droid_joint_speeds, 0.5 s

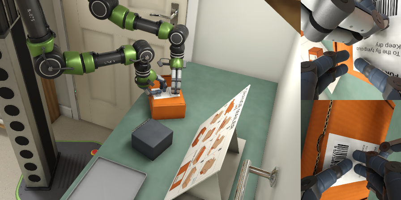R joints -19 -1 93 0 -92 -13, 511 -51 89, 55 34 -77, 65 41 64, 0, tips 0 -6 143, 12 11 147, -12 11 147. L joints -20 26 57 4 -82 -75, 576 -64 98, -5 -69 -72, 5 72 -69, 8, tips 0 14 146, 12 -11 147, -12 -11 147. Torso joints 745. Base. Camera 437 -1145 908, 2 78 -62, 100 -1 2

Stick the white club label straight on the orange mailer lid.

[0.00, 0.00, 0.00, 0.00, 0.00, 0.00, 0.84, 0.000, -0.013, 0.002, 0.000, 0.000, 0.000, 0.000, 0.000, 0.000, 0.02, 0.05, -0.05, 0.00, 0.00, -0.02, 0.93, 0.000, -0.005, -0.002, 0.000, 0.000, 0.000, 0.000, 0.000, 0.000, 0.000, 0.000, 0.000, 0.000]
